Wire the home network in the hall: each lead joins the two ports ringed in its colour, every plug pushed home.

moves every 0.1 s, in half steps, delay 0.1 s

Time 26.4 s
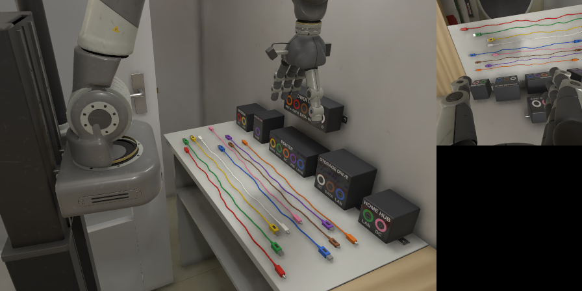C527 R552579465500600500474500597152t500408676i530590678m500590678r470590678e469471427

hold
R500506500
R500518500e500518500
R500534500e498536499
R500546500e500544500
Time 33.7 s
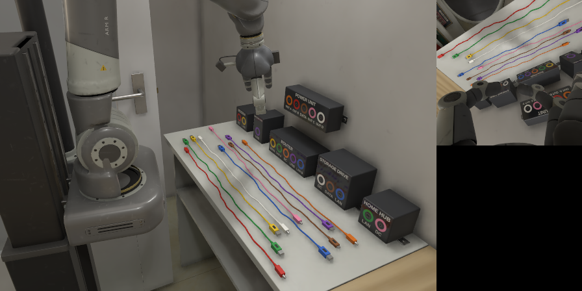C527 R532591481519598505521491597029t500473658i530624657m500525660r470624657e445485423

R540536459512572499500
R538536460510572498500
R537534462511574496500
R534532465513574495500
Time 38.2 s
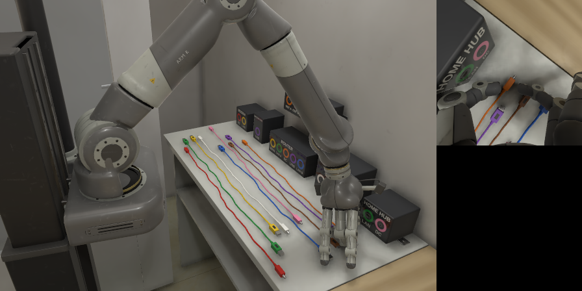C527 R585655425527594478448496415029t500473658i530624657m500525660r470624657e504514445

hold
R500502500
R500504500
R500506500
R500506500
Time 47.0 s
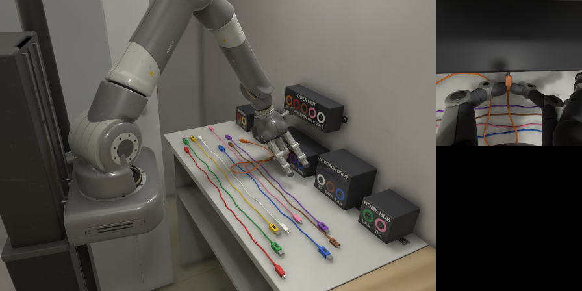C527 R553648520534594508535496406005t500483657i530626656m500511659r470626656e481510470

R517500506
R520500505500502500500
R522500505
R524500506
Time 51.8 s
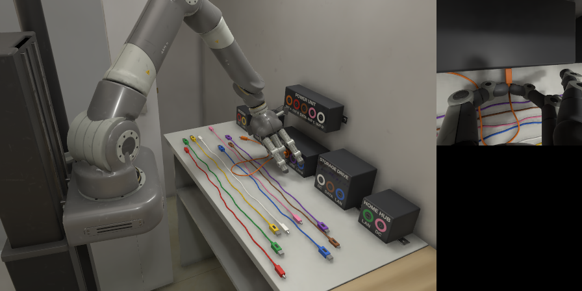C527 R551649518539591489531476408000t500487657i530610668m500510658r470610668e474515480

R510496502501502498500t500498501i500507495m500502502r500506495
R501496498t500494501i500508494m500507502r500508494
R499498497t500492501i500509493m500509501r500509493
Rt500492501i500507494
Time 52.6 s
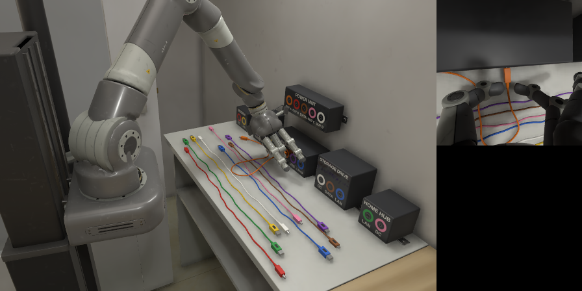C527 R551649518540591489530476408018t500477658i530624657m500519660r470625657e473514480

R481468485t500501500
R470458465500504500500t500501500
R464458444501510503500
R468468426503524503500
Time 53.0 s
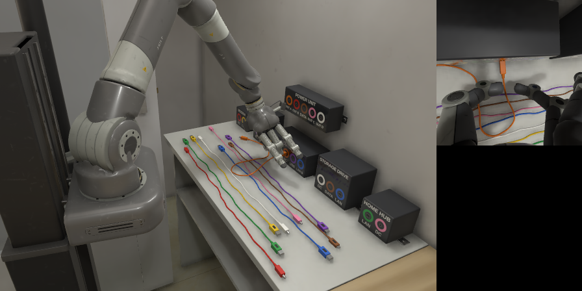C527 R546642513540591489528476407018t500478658i530625657m500519660r470625657e467506472

R477478411504538506500
R490488406506548507500
R509492403506556507500
R527496402507560508500
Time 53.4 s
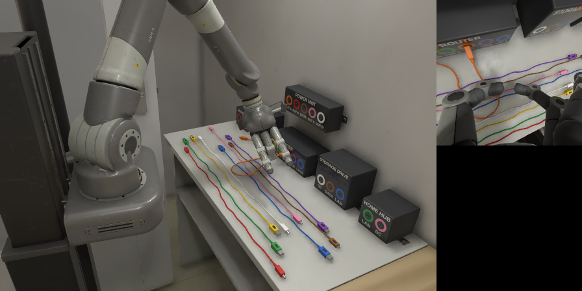C527 R542637493532593482499481402018t500478658i530625657m500520660r470625657e466500464

R538498405508564506500
R542500407509564504500
R544500408512564503500e545504474
R546500409511564500500e545506472
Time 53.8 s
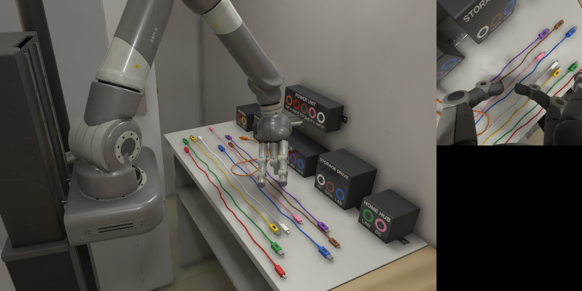C527 R550637472518596477453488413018t500478658i530625657m500520660r470625657e475501459

R547504410509560500500
R550512417509554500500
R555518426507546499500
R552524442505534498500
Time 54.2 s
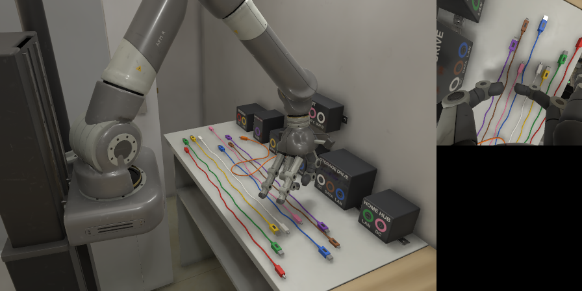C527 R560639453508597479420493441018t500478658i530625657m500520660r470625657e486504455

R546528461505524498500
R535526476503514497500
R524518487501506498500
R513510495
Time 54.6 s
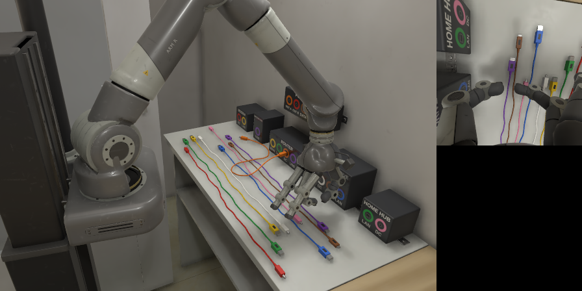C527 R570645445505598481411496455018t500478658i530625657m500520660r470625657e494510455

R505506498
hold
R503498499
hold
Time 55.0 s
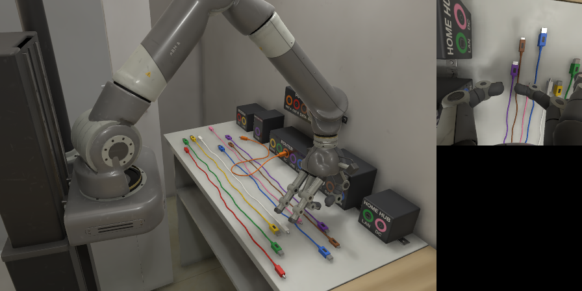C527 R571646444505598481411496455018t500478658i530625657m500520660r470625657e495510455

R500500500
hold
hold
R498514486500506500500
R498530471500510500500
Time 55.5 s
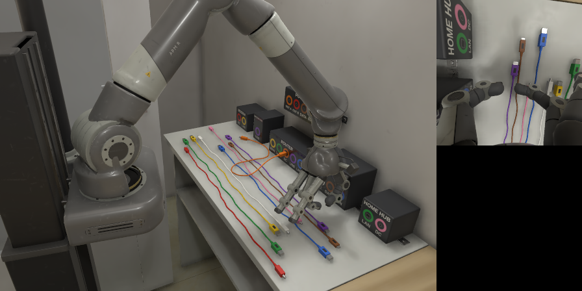C527 R571646444505598481410496456018t500478658i530625657m500520660r470625657e496511455

R498538466500510500500
R496538470500510500500
R496532480
R498524490
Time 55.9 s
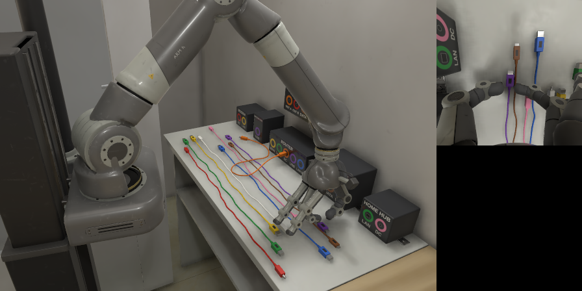C527 R570654437504598480407496463018t500478658i530625657m500520660r470625657e500515454

R501512498
R500504500
hold
hold
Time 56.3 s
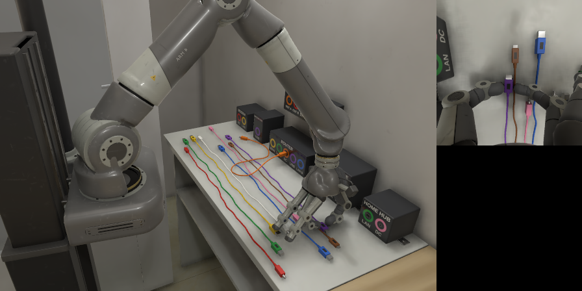C527 R570656436503598480407495463018t500478658i530625657m500520660r470626656e501516455

Rt500505500m500495500
hold
Rm500495500
Rt500504500m500495500
Rt500499500m500499500
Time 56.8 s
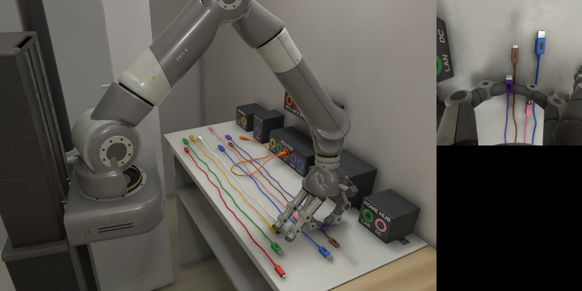C527 R570656436503598480407495463010t500482658i530625657m500515660r470626656e501516455

Rt500502498i500497503m500495497r500497503
Rt500505496i500495505m500490494r500493506
Rt500504497i500493506m500492495r500491508
Rt500506497i500492506m500490495
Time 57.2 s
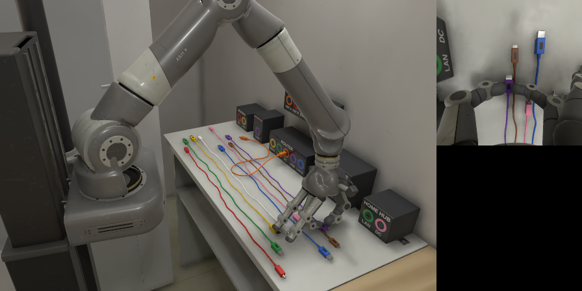C527 R570656436502598480407495463009t500482658i530620661m500514660r470625657e501516455

R500502500499500497500i500492506
Rt500507496i500492506m500489494r500490508
Rt500508496i500492505m500488494r500490508
Ri500492505m500487494
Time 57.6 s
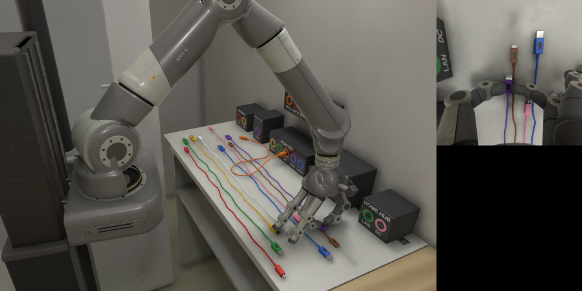C527 R570656436502598480407494463009t500482658i530610668m500514660r470623658e501516455

Rt500509495i500492505m500487493r500493506
Ri500492505m500486493
Ri500508495m500491495r500503497
Ri500508495
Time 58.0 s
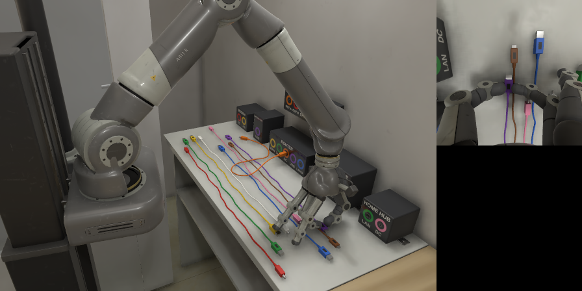C527 R570656436502598480407494463009t500482658i530604672m500514660r470624658e501516455

Ri500508495r500503497
Ri500508494
Ri500508494
Ri500508494m500493497r500498502
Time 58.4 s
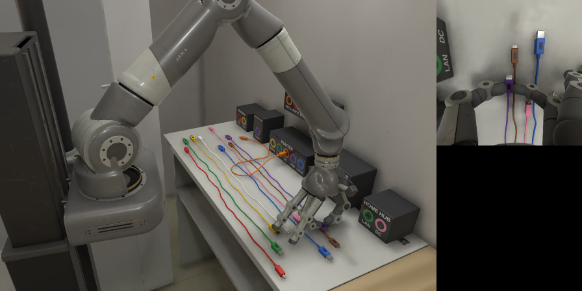C527 R570656436503598480407495463009t500482658i530616664m500515660r470627655e501516455

Ri500508494r500497503
R500502500
hold
hold
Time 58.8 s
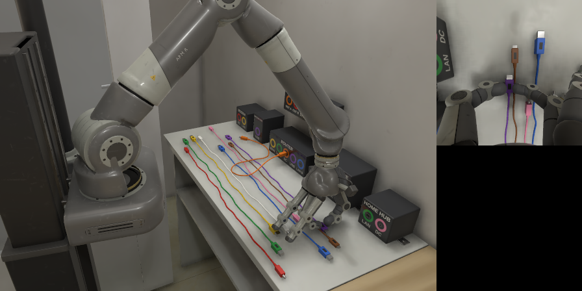C527 R570656436503598480407495463009t500483658i530623658m500516661r470626656e501516455

R500496500
R501488503
R504488515
R507494527i500503497r500500499
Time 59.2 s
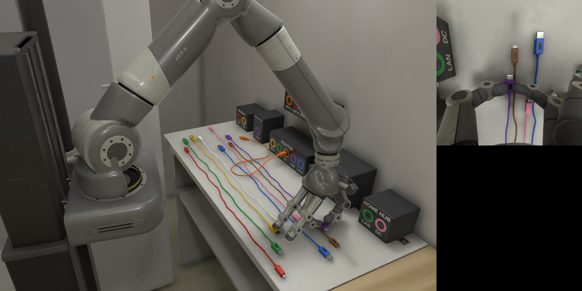C527 R571654438503598480407496463009t500485656i530624658m500517662r470624657e500515455

R505504522r500501499
R503512508
R500512500t500505497i500503497r500499501
Rr500500501
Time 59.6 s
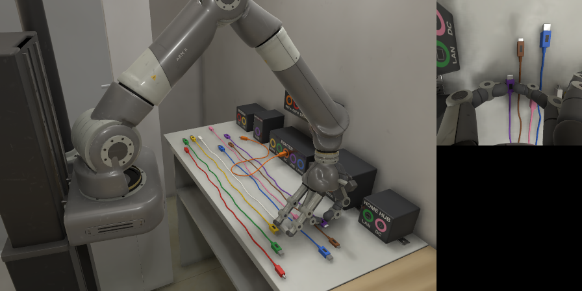C527 R572656440504598480407496463009t500485656i530624657m500517662r470625657e501517457

R498506499m500490495
hold
hold
Rt500504498i500502498m500492497
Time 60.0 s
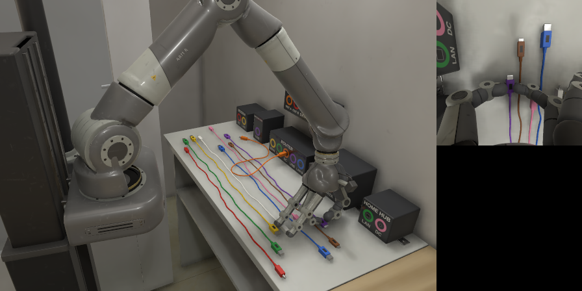C527 R572656440504598480407496463009t500485656i530625657m500517662r470623658e501517457

Rt500501499i500501499m500497499r500501499
Rt500499500i500501500m500501500
Rt500498500m500503500
Rt500497500m500504500r500501499
Ri500500501
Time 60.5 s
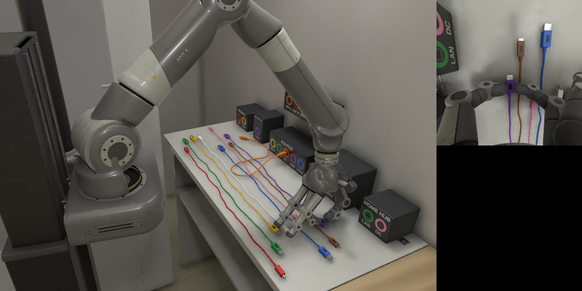C527 R571656440503598480407495463013t500483656i530624657m500519661r470623658e501517457

Ri500498502m500502500
Ri500499501
R500500500i500499500
R500494500i500503498e497492492
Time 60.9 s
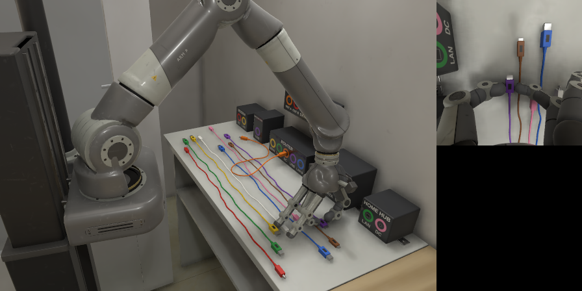C527 R571656440503598480407495463016t500481656i530621660m500521661r470623658e501517457

R499486502
R498468505
R493454515t500499501i500502498m500499499
R491454525t500498501
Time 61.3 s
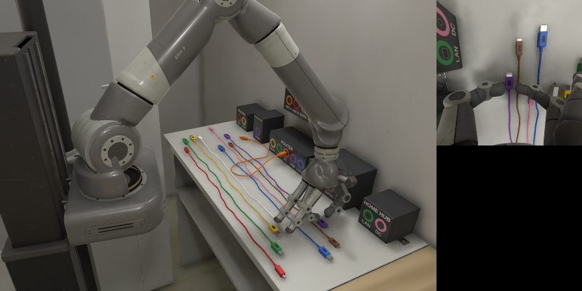C527 R571650442504598480407496463016t500481656i530624657m500521661r470622659e497513456

R489468530t500498501m500498499
R493484521t500498501r500503497
R497496507t500499501
R500500500
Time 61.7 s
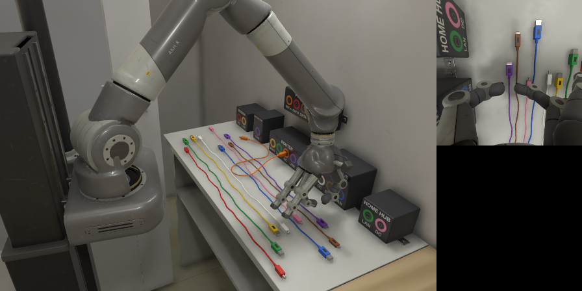C527 R569645446504598480407496463017t500479657i530624657m500519660r470622660e494511457

Rr500504496
R500502500500498500500r500503497
R500518500500488500500t500504499i500498502m500493497r500502498
R498536499500480500500t500502501i500501500m500497500r500503497
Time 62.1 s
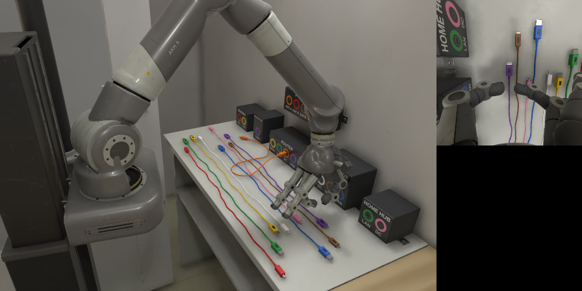C527 R569647446504598480409496459015t500480657i530624657m500518660r470621660e494511457

R498546499500482500500t500505498i500497502m500491496r500502498
R496546498500490500500t500500501i500501499m500501501r500504496
R498536499502496501500r500505496
R500524500t500499501r500503497
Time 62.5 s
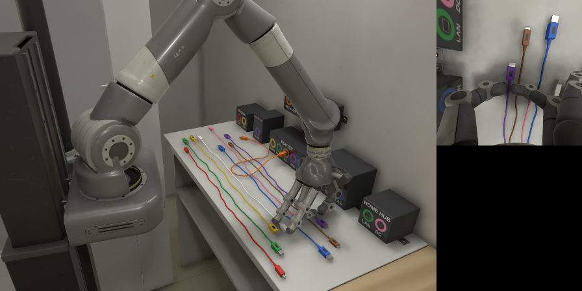C527 R568656446505598481413495451009t500482658i530621660m500515659r470621660e499515458

R501510498i500504496r500504496
R498504499r500502498
Rr500500499
Ri500504496
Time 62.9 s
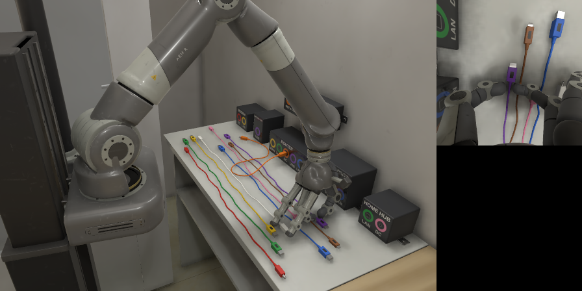C527 R569658446505598481413495451011t500482658i530621660m500516660r470626656e499516458

Rt500504500i500503497m500496500r500499501
Rt500505500m500495500
hold
Rt500504500m500495500
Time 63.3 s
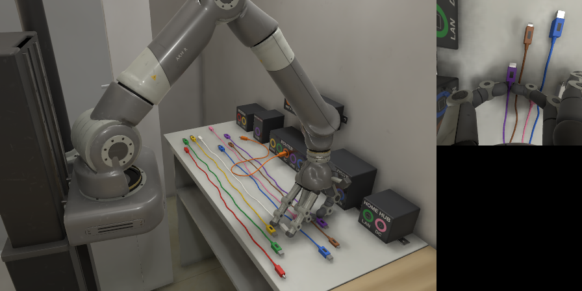C527 R568658446505598481413495451003t500486657i530620661m500512660r470626656e499516458

Rt500503500m500495500
Rt500503500m500495500
Rt500499500m500499500
Rt500504497i500503498m500492495r500496503
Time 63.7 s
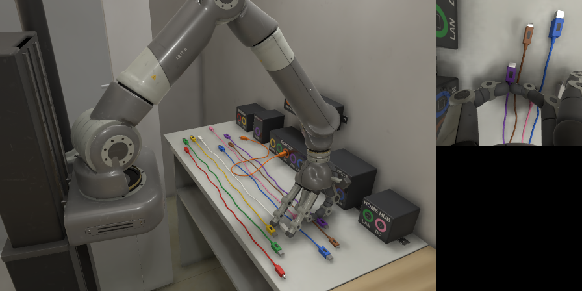C527 R568658446505598481413495451000t500488658i530620661m500510661r470625656e499516458

Rt500504498i500501499m500493496r500494505
Rt500503499m500494497
Rt500503499i500498502m500494497
Rt500504498i500496503m500493496
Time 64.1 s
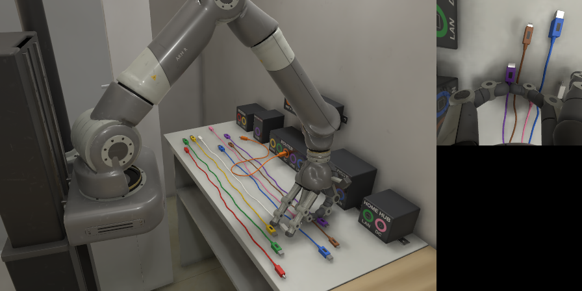C527 R568658446505598481413494451000t500488658i530621660m500509660r470624657e499516458

Rm500492496r500494505
hold
Rt500505497i500508493m500491495r500503497
Ri500509492r500505495
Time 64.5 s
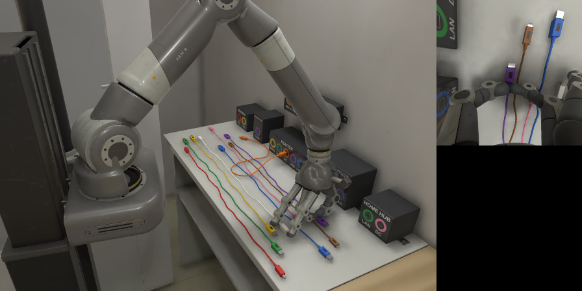C527 R568658446504598481413494451000t500488658i530619662m500509660r470624657e500516458

Rr500507494
Rr500502498
Rr500499501
Rr500497503
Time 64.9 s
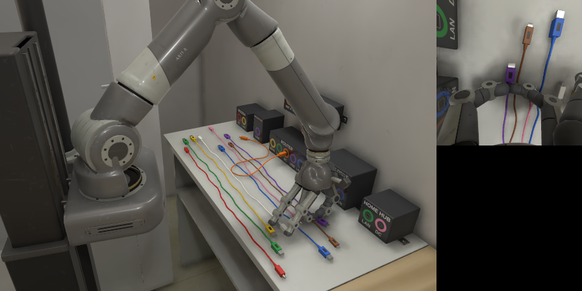C527 R568658446505598481413495451000t500488658i530626655m500509660r470629653e499516458

hold
hold
hold
hold
R498480499
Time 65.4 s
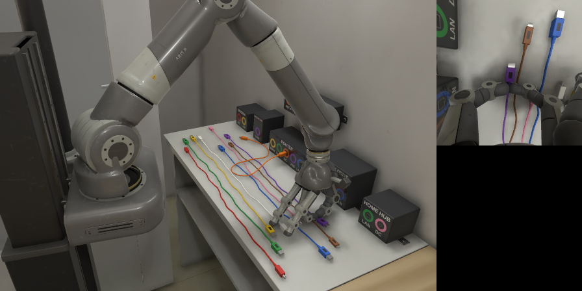C527 R568658446506598481413495451000t500488658i530626655m500509660r470627655e499516458

R495456502498498499500
R493432516499486497500
R491420533501474498500e451452478
R487422549500460500500e447452476
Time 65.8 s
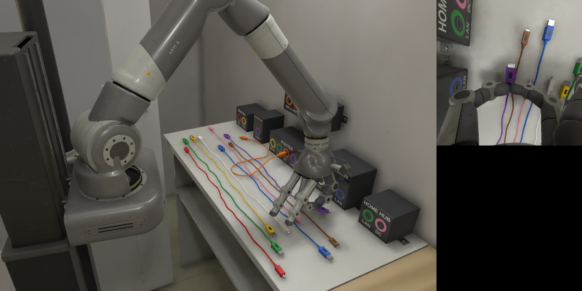C527 R567644450509598482419497442000t500488658i530626655m500509660r470627655e491507455

R479436561498450499500e447458481
R470458567499446497500
R460478570499444497500
R457494566499444497500
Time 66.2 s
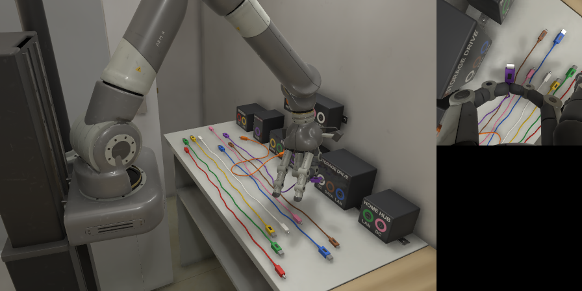C527 R561634464517598486449497414000t500488658i530626655m500509660r470627655e480499452

R455502565502444496500
R453504565503446497500
R454504563503444499500
R453506565501444498500
